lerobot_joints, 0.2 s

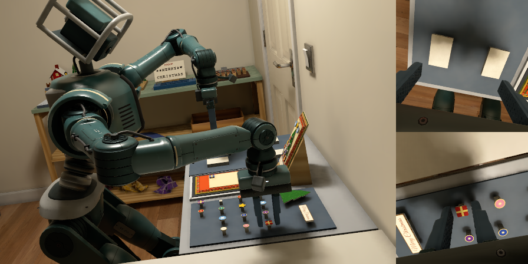R joints 88 67 -92 91 -90 86 -66, 472 -402 25, 0 1 -100, -100 0 0, 28. L joints 116 37 -105 117 -71 82 -104, 375 116 122, -1 0 -100, 0 -100 0, 110. Torso joints 289. Base. Camera 388 -1293 535, -5 95 -30, 99 0 -15
{"right_j1.pos": 88.3, "right_j2.pos": 67.0, "right_j3.pos": -92.4, "right_j4.pos": 90.6, "right_j5.pos": -90.1, "right_j6.pos": 85.5, "right_j7.pos": -66.3, "right_grip.pos": 25, "left_j1.pos": 116.0, "left_j2.pos": 36.9, "left_j3.pos": -105.5, "left_j4.pos": 117.0, "left_j5.pos": -70.9, "left_j6.pos": 81.6, "left_j7.pos": -104.3, "left_grip.pos": 100, "t1.pos": 289.2, "forward.pos": 0.0, "left.pos": 0.0, "turn_left.pos": 0.0}

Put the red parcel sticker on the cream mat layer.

{"right_j1.pos": 88.3, "right_j2.pos": 67.0, "right_j3.pos": -92.4, "right_j4.pos": 90.6, "right_j5.pos": -90.1, "right_j6.pos": 85.5, "right_j7.pos": -66.3, "right_grip.pos": 10, "left_j1.pos": 116.0, "left_j2.pos": 36.9, "left_j3.pos": -105.5, "left_j4.pos": 117.0, "left_j5.pos": -70.9, "left_j6.pos": 81.6, "left_j7.pos": -104.3, "left_grip.pos": 100, "t1.pos": 289.2, "forward.pos": -0.1, "left.pos": 0.2, "turn_left.pos": 0.0}
